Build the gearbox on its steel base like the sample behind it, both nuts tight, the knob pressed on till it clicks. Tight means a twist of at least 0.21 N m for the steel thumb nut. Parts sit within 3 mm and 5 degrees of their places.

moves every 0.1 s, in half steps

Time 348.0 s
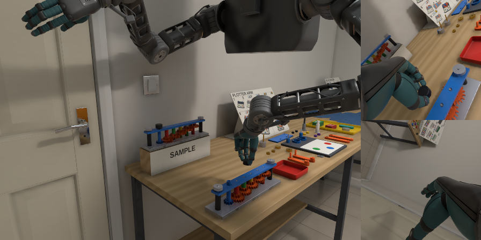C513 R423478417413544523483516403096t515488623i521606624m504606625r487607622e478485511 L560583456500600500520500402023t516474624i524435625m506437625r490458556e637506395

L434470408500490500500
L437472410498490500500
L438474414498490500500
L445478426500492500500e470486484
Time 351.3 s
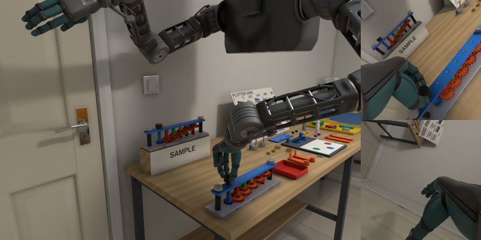C513 R423478417413545523483516403096t515488623i521606624m504606625r487607622e478485511 L538583427500600499533499406023t516474624i524435626m507437625r490457556e626505392

L496502493t501488497i499506498
L503504493t500489497
L507504496i499507498
L507504503m499505498
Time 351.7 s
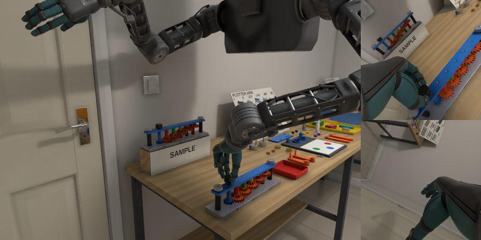C513 R423478417413545523483516403096t515488623i521606624m504606625r487607622e478485511 L539583426500600500533500406022t516473624i524435626m507436625r490457556e626505392

L501504506
L499506504
L498508500
L500508498
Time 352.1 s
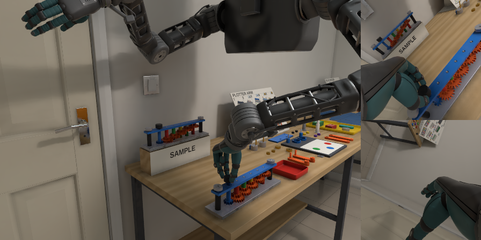C513 R423478417413545523483516403096t515488623i521606624m504606625r487607622e478485511 L539584427500600499533500406022t516473624i524435625m506437625r490457556e626505392

hold
hold
L500486500
L500466500
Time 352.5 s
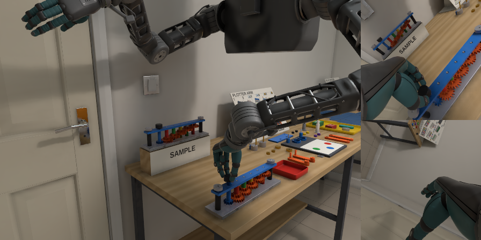C513 R423478417413545523483516403096t515488623i521606624m504606625r487607622e478485511 L539582427500600499533499406022t516473624i524435625m506437625r490457556e626505392

L500452498t500492499i499506499m501504499
L500452498t500493499i499505499m501503499
L500470500
L500488502i499504499
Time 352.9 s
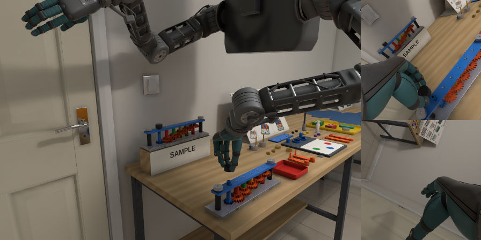C513 R423478417413545523483516403096t515488623i521606624m504606625r487607622e478485511 L539574427500600499533499406023t516474624i524435626m507437625r490457556e628502390

hold
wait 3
L498500500
hold
hold
